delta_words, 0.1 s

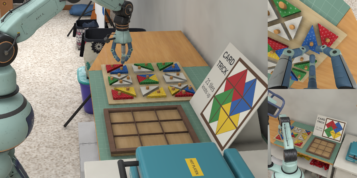R -43 773 2000, 0 100 0, -14 0 99, 22, tips 0 -19 147, 16 9 146, -17 9 146. Base. Camera 842, 1 42 91, 100 -2 0

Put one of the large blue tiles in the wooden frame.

R down 3 away 1 tipaway 0 open 1t500500500i500500500m500500500 B500500500
